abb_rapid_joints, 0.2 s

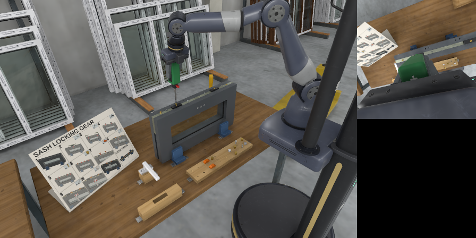R joints -50 38 51 -12 81 51, 462 412 1203, 25 -1 -97, -1 -100 1, 42. Torso joints 588. Base. Camera -336 953 1629, 67 -47 -57, -60 -80 -6
MoveAbsJ [-50.1,38.5,51.1,-11.8,81.4,51.2], vmax, fine, tool0;
g_MoveTo 41.8;
Set_torso [588.1];
Set_base [0.0,0.0,0.0];

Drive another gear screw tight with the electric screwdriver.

MoveAbsJ [-50.0,38.8,52.0,-11.4,80.6,51.3], vmax, fine, tool0;
g_MoveTo 31.8;
Set_base [0.1,0.3,0.0];
